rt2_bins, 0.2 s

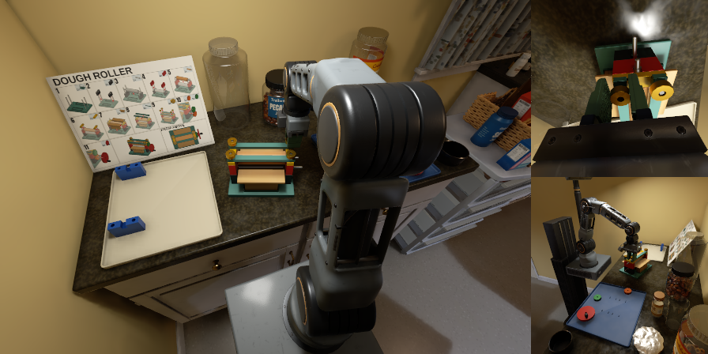R 466 -96 148, 0 0 -100, -97 24 0, 25. Base. Camera 12 142 602, 59 -20 -78, -32 -95 0

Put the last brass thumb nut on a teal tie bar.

0 127 128 128 128 128 88 255 128 128 128
